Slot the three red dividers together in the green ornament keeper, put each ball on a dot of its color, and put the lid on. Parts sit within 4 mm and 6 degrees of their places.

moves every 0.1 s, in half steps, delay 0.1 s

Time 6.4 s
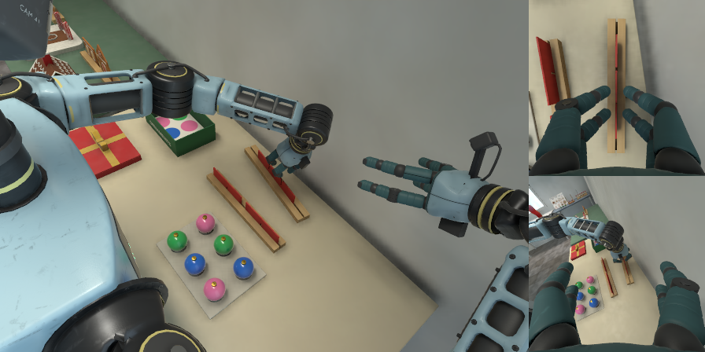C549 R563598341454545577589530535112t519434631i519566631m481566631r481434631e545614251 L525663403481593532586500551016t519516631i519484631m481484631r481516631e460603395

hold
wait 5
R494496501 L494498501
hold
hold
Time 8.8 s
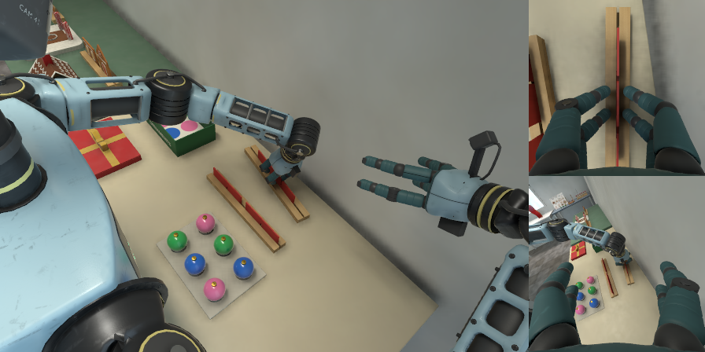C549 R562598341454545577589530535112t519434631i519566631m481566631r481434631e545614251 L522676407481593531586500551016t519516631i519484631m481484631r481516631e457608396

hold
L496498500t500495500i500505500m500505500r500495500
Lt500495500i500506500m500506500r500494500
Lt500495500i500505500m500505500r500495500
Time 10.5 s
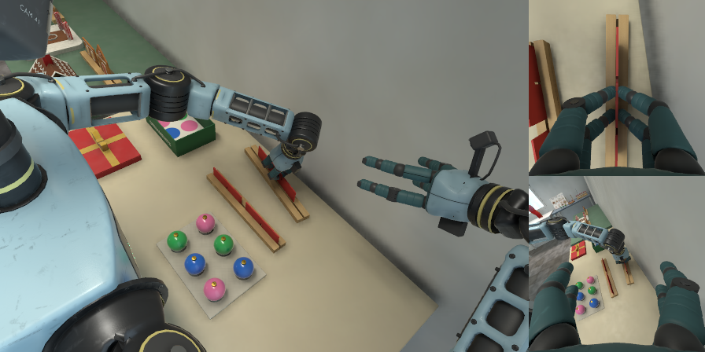C549 R562598341454545577589530535112t519434631i519566631m481566631r481434631e545614251 L522671408482593531586500551000t519507630i519493630m481493630r481507630e457607397

L463406521500496500500
L440412537
L416428551501494502500
L400450564501494502500
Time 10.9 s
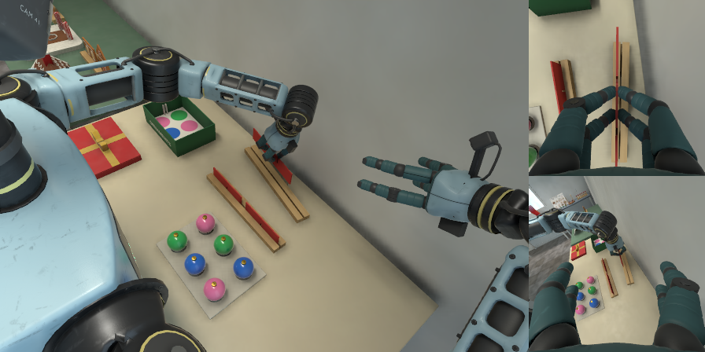C549 R562598341454545577589530535112t519434631i519566631m481566631r481434631e545614251 L516656412482593531585499552000t519507630i519493630m481493630r481507630e451600404

L391470568502492504500
L387484570502492504500
L386494571502492504500
L386498571499492503500
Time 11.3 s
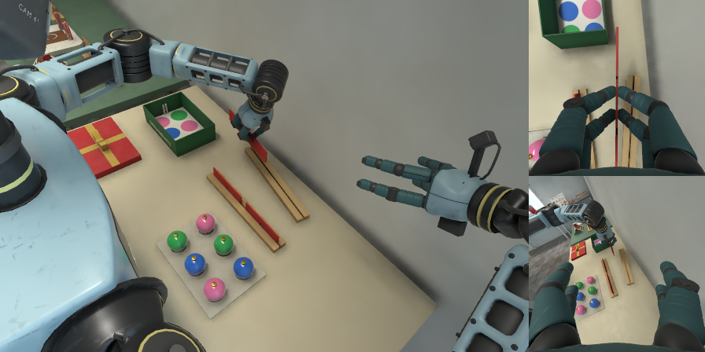C549 R562598342454545577589530535112t519434631i519566631m481566631r481434631e545614251 L498651423480593532583499555000t519507630i519493630m481493630r481507630e435597415

L386500571499492503500
L386500571502494504500
L387500570502494504500
L387500570502494504500
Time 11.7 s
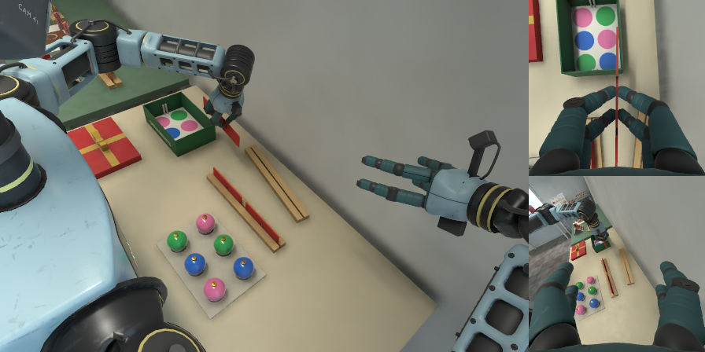C549 R562598342454545577589530535112t519434631i519566631m481566631r481434631e545614251 L479651436478592531581500558000t519507630i519493630m481493630r481507630e417597421

R496500497 L387500570501492502500
L391504568501492502500
L396508565503494501500
L406512558504494503500
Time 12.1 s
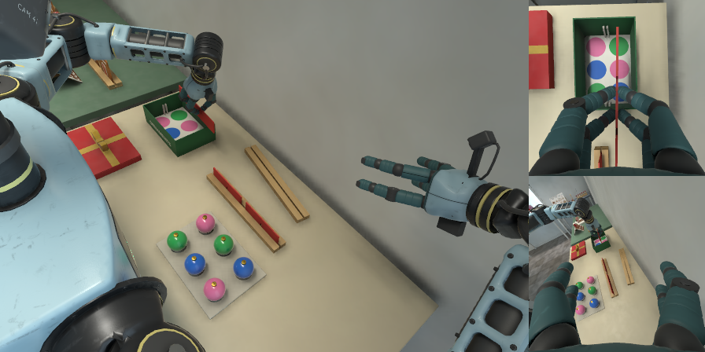C549 R562598342454545577589530535112t519434631i519566631m481566631r481434631e545614250 L460651449476592531579500562000t519507630i519493630m481493630r481507630e399595422

L421516548
L439520535
L460524522501498502500
L477520512
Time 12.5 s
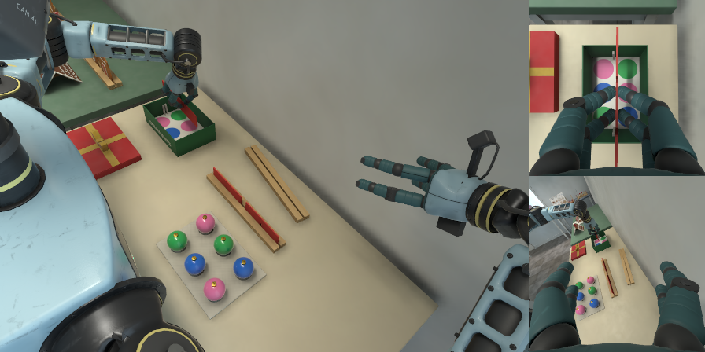C549 R562598342454545577589530535112t519434631i519566631m481566631r481434631e545614250 L448655457474592531577500563000t519507630i519493630m481493630r481507630e389595420

hold
L496504500
hold
L499500498
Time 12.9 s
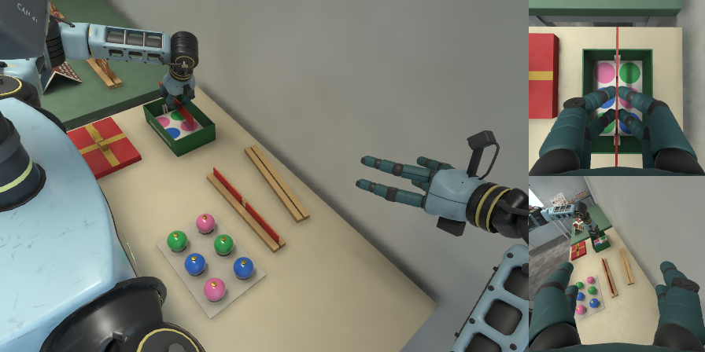C549 R562598342454545577589530535112t519434631i519566631m481566631r481434631e545614250 L446657458474591531577500564000t519507630i519493630m481493630r481507630e387595419

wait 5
L503498496
hold
hold
hold
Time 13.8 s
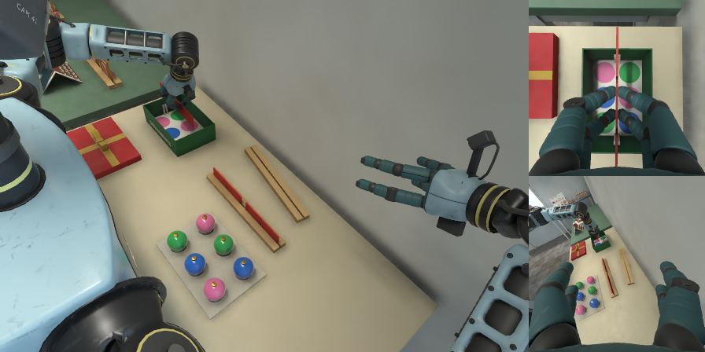C549 R562598342454545577589530535112t519434631i519566631m481566631r481434631e545614250 L446657458474591531577500564000t519507630i519493630m481493630r481507630e387595419

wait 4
L499502498
L497506499
L496510497
L496512497
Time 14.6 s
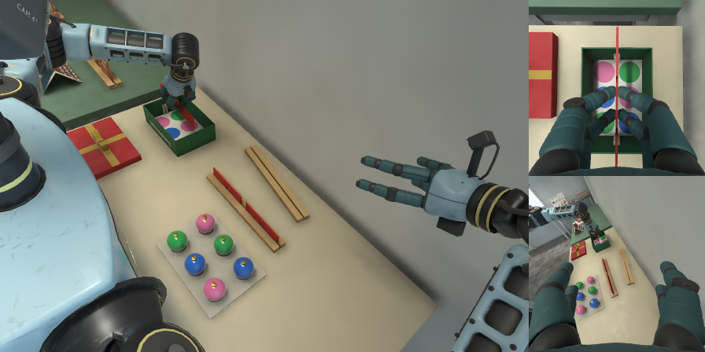C549 R562598342454545577589530535112t519434631i519566631m481566631r481434631e545614250 L446658458474591531577500564000t519507630i519493630m481493630r481507630e388596419

L499512498
L499512498
L499512498
L500512496
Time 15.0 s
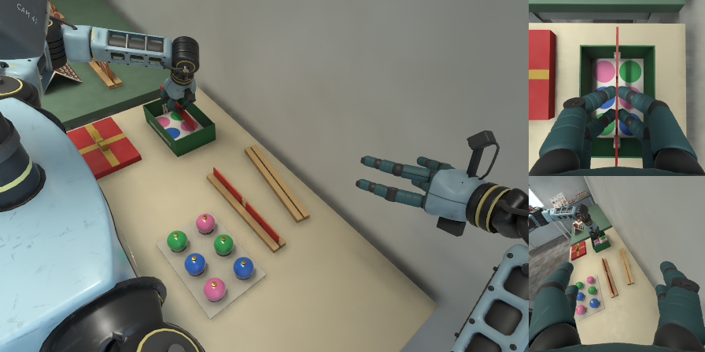C549 R562598342454545577589530535112t519434631i519566631m481566631r481434631e545614250 L446660458474591531577500564000t519507630i519493630m481493630r481507630e388596419

L502510495
L502510495
L500508496
L499508498
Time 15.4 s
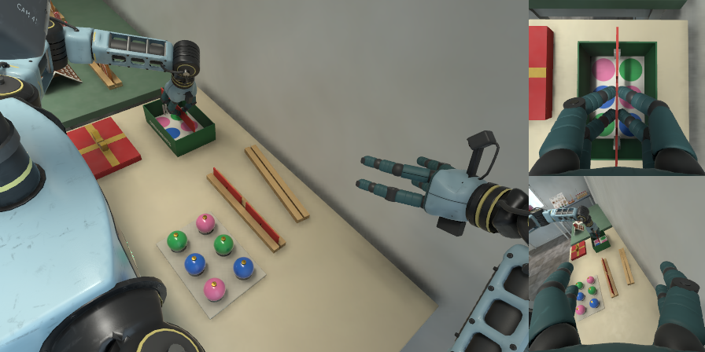C549 R562598342454545577589530535112t519434631i519566631m481566631r481434631e545614250 L446662458474591531577500564000t519507630i519493630m481493630r481507630e388597419

L499508498
L497510499
L497512499496500497500
L496512502496500496500
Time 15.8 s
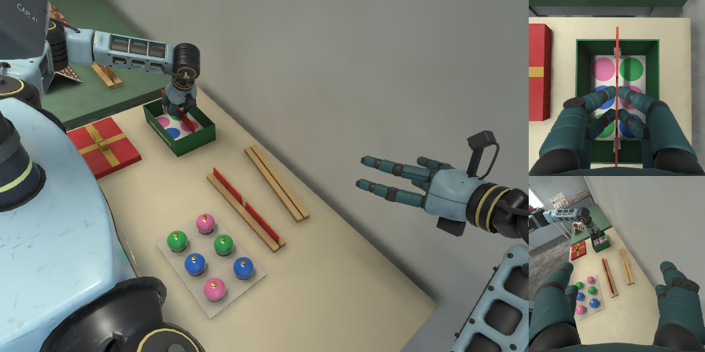C549 R562598342454545577589530535112t519434631i519566631m481566631r481434631e545614250 L446664458474591531577500564000t519507630i519493630m481493630r481507630e388597419

L496512502496500496500
L496512500496498496500
L497512499
L499512498
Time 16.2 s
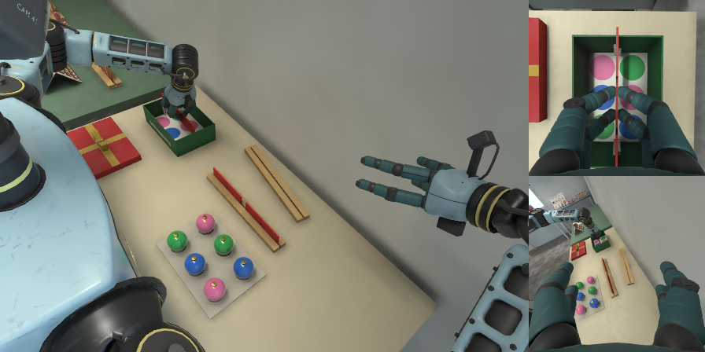C549 R562598342454545577589530535112t519434631i519566631m481566631r481434631e545614250 L446666458476593528577500564000t519507630i519493630m481493630r481507630e388598419

L499512498
L499514498
L499514498
L499514498
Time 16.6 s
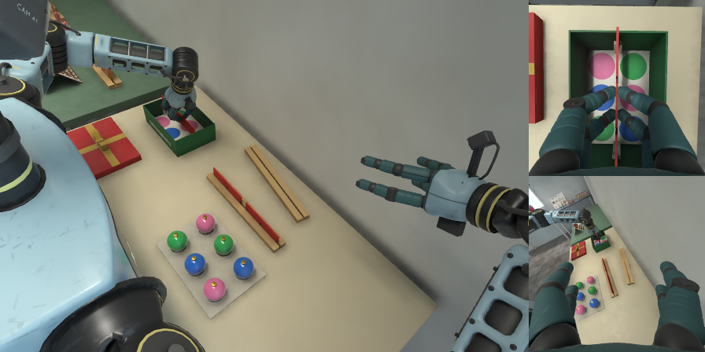C549 R562598342454545577589530535112t519434631i519566631m481566631r481434631e545614250 L446669458476593528576500564000t519507630i519493630m481493630r481507630e388598419

L499512498
L499512498
L499512498
L499514498
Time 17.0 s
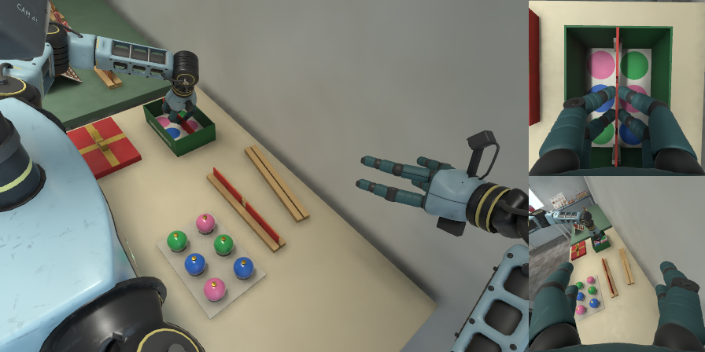C549 R562598342454545577589530535112t519434631i519566631m481566631r481434631e545614250 L446671458476593528576500565000t519507630i519493630m481493630r481507630e389599419

L499514498
L499514498
L499512498
L499512498
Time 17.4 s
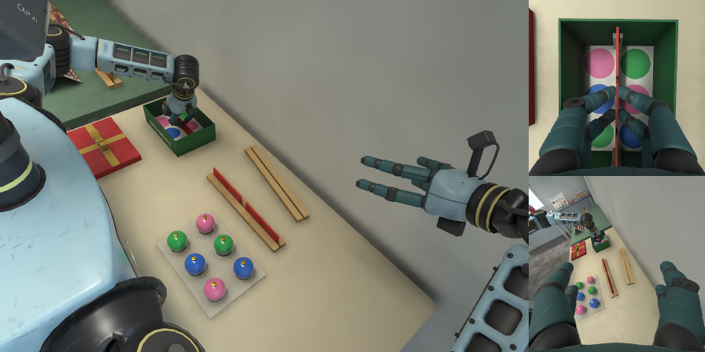C549 R562598342454545577589530535112t519434631i519566631m481566631r481434631e545614250 L446674458476593528576500564000t519507630i519493630m481493630r481507630e389600419

L497512499
L497512499m500519490r500479488
L499510498
L499506498
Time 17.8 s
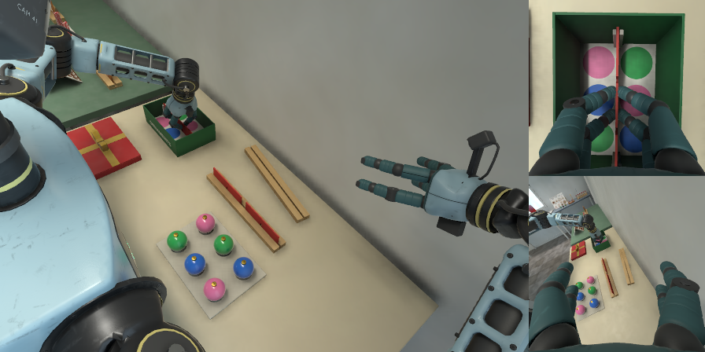C549 R562598342454545577589530535112t519434631i519566631m481566631r481434631e545614250 L446676458476593528576500564000t519507630i519493630m481493630r481507630e390600419

L499504498
hold
hold
L499500498
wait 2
Lt500492496i500514493m500513494r500486493
Lt500498499i500503499m500503499r500497499
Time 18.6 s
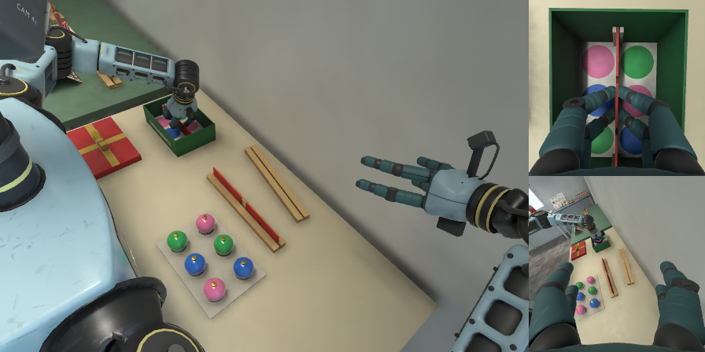C549 R562598342454545577589530535112t519434631i519566631m481566631r481434631e545614250 L446677458476593528576500565000t519507630i519493631m481493630r481507631e390601419

Lt500502500i500498500m500498500r500502500
Lt500503500i500496500m500496500r500504500
Lt500506500i500494500m500494500r500506500
Lt500507500i500494500m500494500r500507500
Lt500504500r500505500
Lr500502500
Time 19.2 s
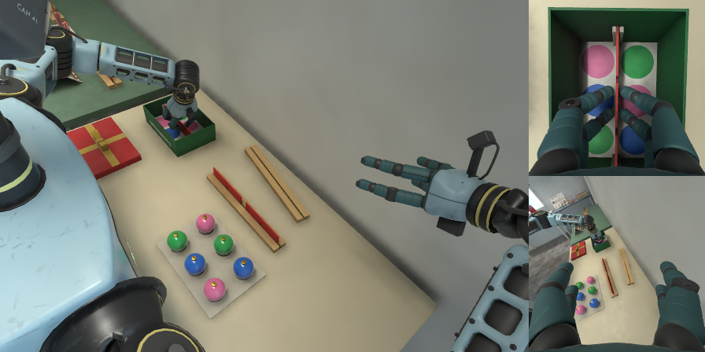C549 R562598342454545577589530535112t519434631i519566631m481566631r481434631e545614250 L446677458476593528576500564007t519512630i519488631m481488631r481511631e390601419

hold
Lt500500501
hold
hold
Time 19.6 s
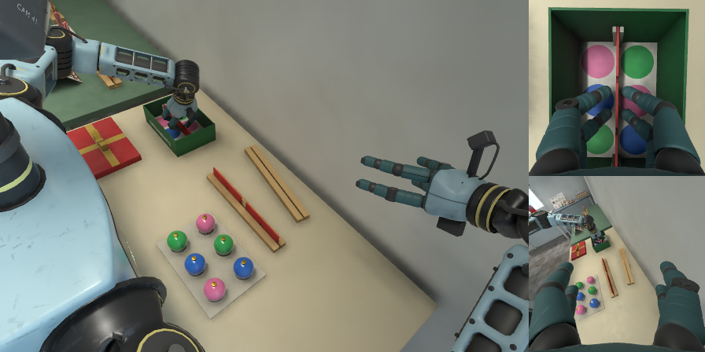C549 R562598342454545577589530535112t519434631i519566631m481566631r481434631e545614250 L446677458476593528576500564013t519515631i519485631m481485631r481515631e390601419

hold
L498480496
L498458496t500502499i500499500m500499500r500501500
L504430494t500502499
L509414487t500501500
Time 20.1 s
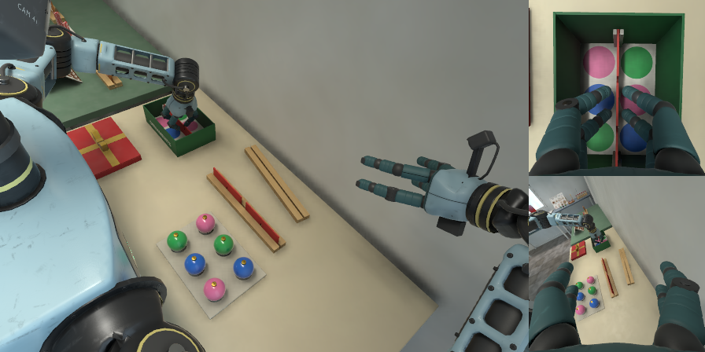C549 R562598342454545577589530535112t519434631i519566631m481566631r481434631e545614250 L446675458476593528576500564014t519515631i519485631m481485631r481515631e389600419

L529414459e507474505
L549426428e524482508
L569448405
L578468392498500501500
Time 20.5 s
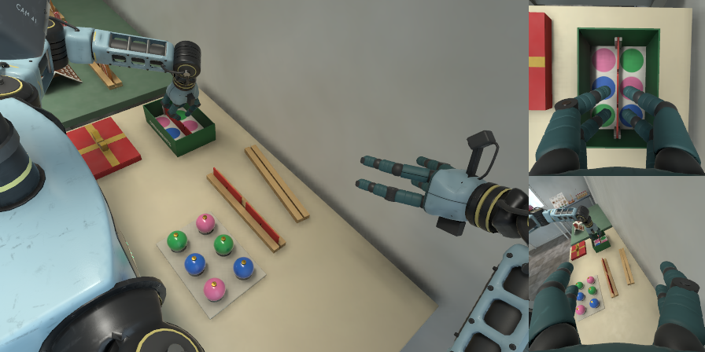C549 R562598342454546576589530535112t519434631i519566631m481566631r481434631e545614250 L450661452477593528577500564016t519516631i519484631m481484631r481516631e389596420

L581484386
L582492383
L584498382
L584500382
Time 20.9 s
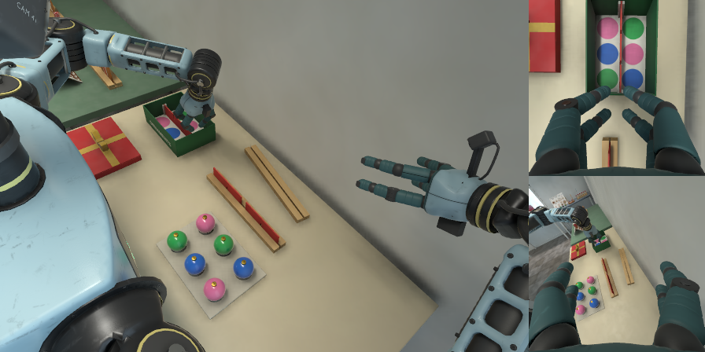C549 R562598342454545576589530535112t519434631i519566631m481566631r481434631e545614250 L464656433476593528577500564016t519516631i519484631m481484631r481516631e400598421

L582500383499502498500e602510494
L582500383e608492488
L580504386e614476481
L576508393e610474474
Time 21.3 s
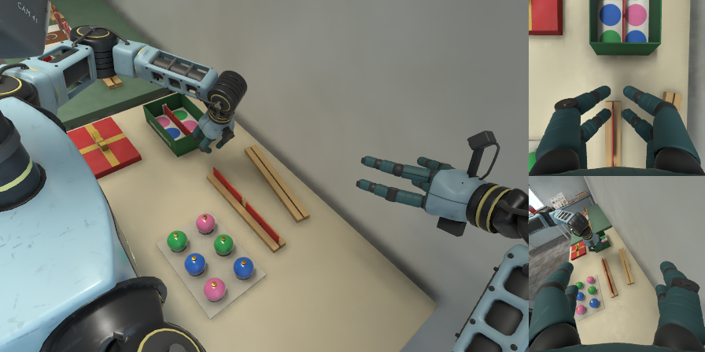C549 R562598342454546576589530535112t519434631i519566631m481566631r481434631e545614250 L478657413477593528577500564016t519516631i519484631m481484631r481516631e418600420

L565514407e597478470
L551522423e580492469
L533530450e553506476
L515530472e529510486
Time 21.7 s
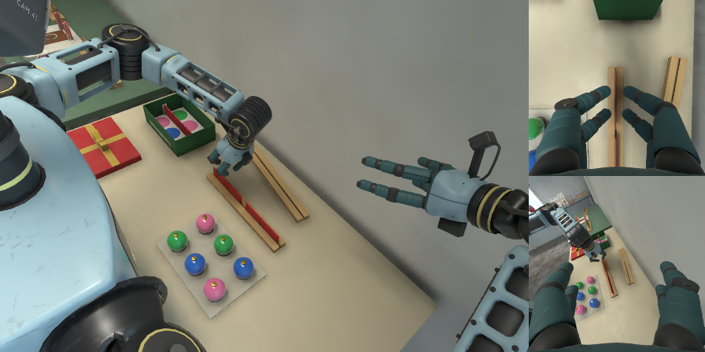C549 R562598341454545577589530535112t519434631i519566631m481566631r481434631e545613250 L490659396477593528577500564016t519516631i519484631m481484631r481516631e435596415

L504522489e511508495
Le504504498
hold
hold
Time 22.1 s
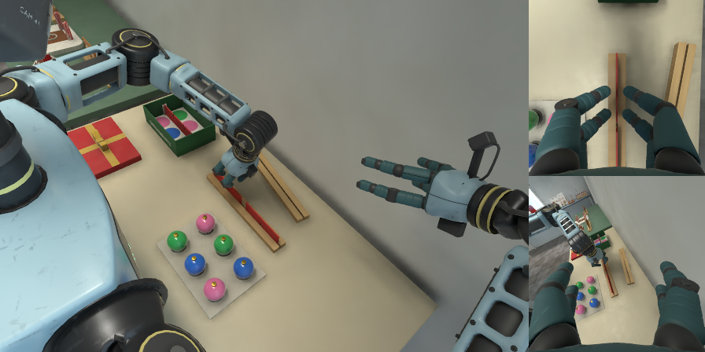C549 R562598341454545577589530535112t519434631i519566631m481566631r481434631e545614251 L492663392477593528577500564016t519516631i519484631m481484631r481516631e439597414

hold
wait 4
L496500502
hold
hold
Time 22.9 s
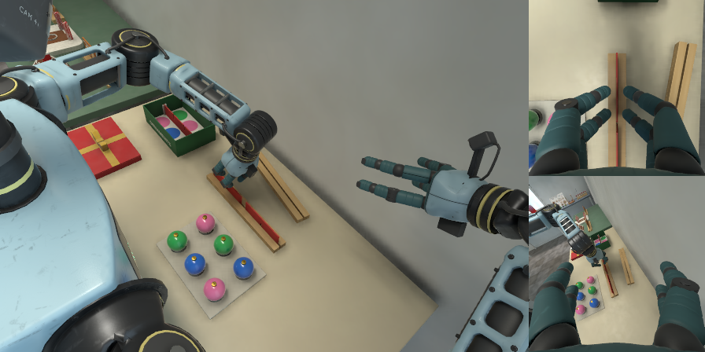C549 R562598341454545577589530535112t519434631i519566631m481566631r481434631e545614250 L492663393477593528577500564016t519516631i519484631m481484631r481516631e439597414

hold
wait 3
L492518506
L487536511
L483554515
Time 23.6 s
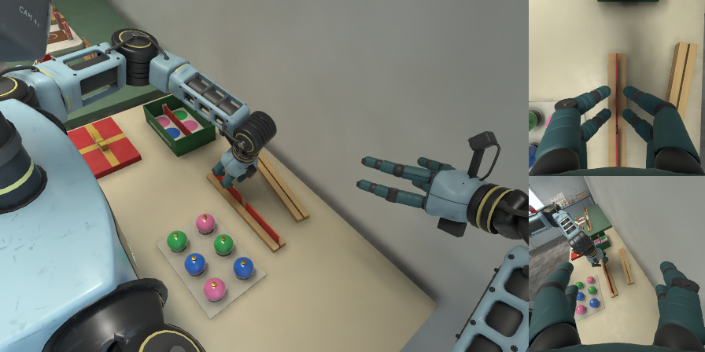C549 R562598341454545577589530535112t519434631i519566631m481566631r481434631e545614250 L492665393477593528577500564016t519516631i519484631m481484631r481516631e438597414

L482558518500498500500
L483552515
L486540512
L492522506
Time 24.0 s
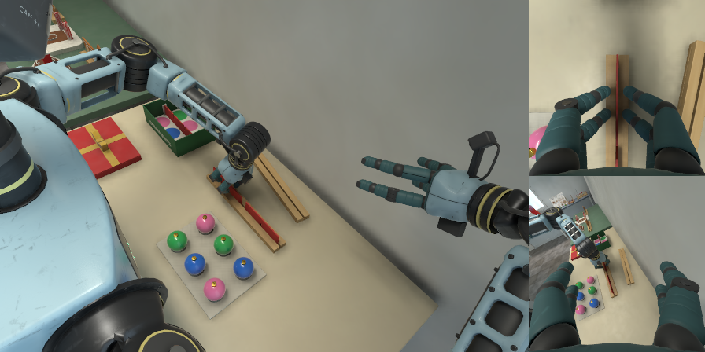C549 R562598341454545577589530535112t519434631i519566631m481566631r481434631e545614250 L489674396476593527577500564016t519516631i519484631m481484631r481516631e436601414

L495510503
hold
Lt500495500i500504500m500504500r500496500
hold
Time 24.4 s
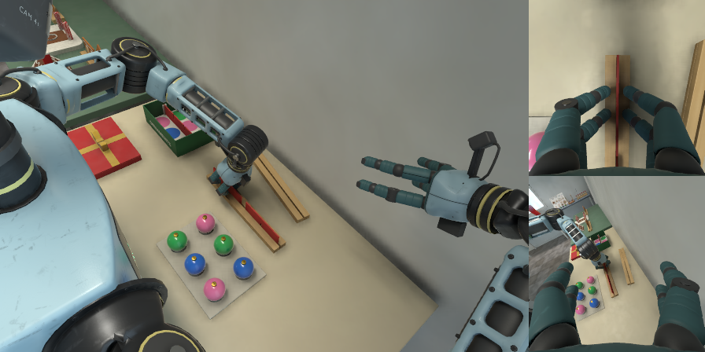C549 R562598341454545577589530535112t519434631i519566631m481566631r481434631e545614250 L489676397477593528577500564016t519516631i519484631m481484631r481516631e436603414

Lt500495500i500504500m500504500r500496500
Lt500495500i500504500m500504500r500496500
Lt500495500i500504500m500504500r500496500
Lt500495500i500504500m500504500r500496500
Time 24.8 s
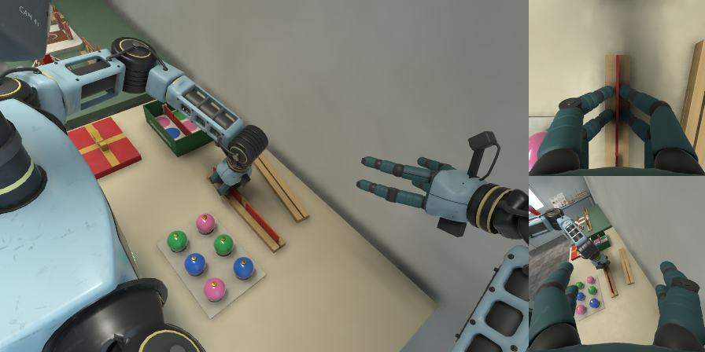C549 R562598341454545577589530535112t519434631i519566631m481566631r481434631e545614250 L489676397477593528577500564004t519509631i519489631m481489631r481511631e436603414

Lt500496500i500504500m500504500r500496500
Lt500500499i500499500m500504500r500496500
Lt500498499i500502499m500501499r500499499
Lt500493497i500511496m500509496r500491496
Lt500487494i500519491m500517491r500484491
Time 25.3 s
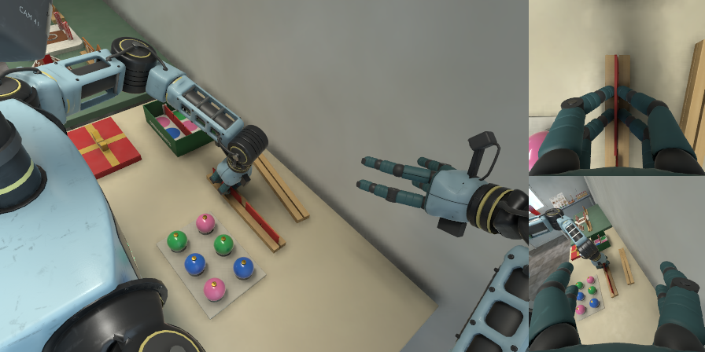C549 R562598341454545577589530535112t519434631i519566631m481566631r481434631e545614250 L489676397477593528577500564001t519507631i519490631m481491631r481508631e436603414

Lt500485492i500523488m500522488r500479488
hold
Lm500520489
hold
Lr500481489
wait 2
L498480501
L498458501
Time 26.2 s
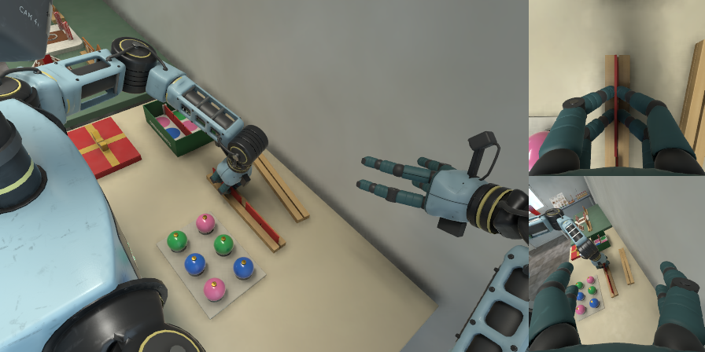C549 R562598341454545577589530535112t519434631i519566631m481566631r481434631e545614250 L489676397477593528577500564000t519505630i519492631m481493630r481506630e436603414

L497430504
L496414511500502500500
L492406529500510500500
L487412551501520502500
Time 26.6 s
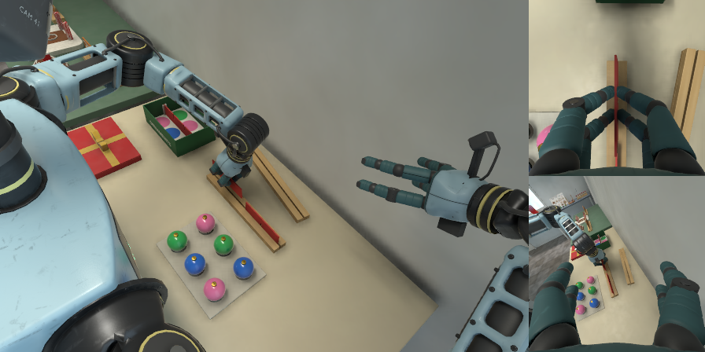C549 R562598341454545577589530535112t519434631i519566631m481566631r481434631e545614250 L489667397477593528577500564000t519505630i519492631m481493630r481506630e434598416

L482428567501532502500
L479448575503540501500
L479466580503544501500
L479480582504546503500
